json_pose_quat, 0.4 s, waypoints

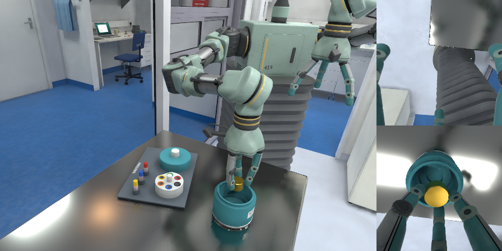R 584 -289 121, 1 5 -100, -55 84 4, 32, tips 0 -32 157, 15 16 156, -17 9 156. L 451 -42 308, 0 0 -100, 0 -100 0, 142, tips 0 82 147, 71 -41 147, -71 -41 147. Base. Camera 1069 -500 517, -88 13 -45, 12 99 5
{"right": {"position": [0.584, -0.289, 0.121], "rotation": [0.011, -0.286, 0.958, 0.023], "gripper": 0.032, "thumb": [0.000, -0.032, 0.157], "index": [0.015, 0.016, 0.156], "middle": [-0.017, 0.009, 0.156]}, "left": {"position": [0.451, -0.042, 0.308], "rotation": [0.001, -1.000, 0.000, 0.001], "gripper": 0.142, "thumb": [0.000, 0.082, 0.147], "index": [0.071, -0.041, 0.147], "middle": [-0.071, -0.041, 0.147]}, "base": [0.000, 0.000, 0.000]}

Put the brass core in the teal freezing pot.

{"right": {"position": [0.587, -0.287, 0.116], "rotation": [0.013, -0.286, 0.958, 0.021], "gripper": 0.017, "thumb": [0.000, -0.025, 0.156], "index": [0.011, 0.010, 0.155], "middle": [-0.014, 0.007, 0.155]}, "left": {"position": [0.451, -0.043, 0.308]}}
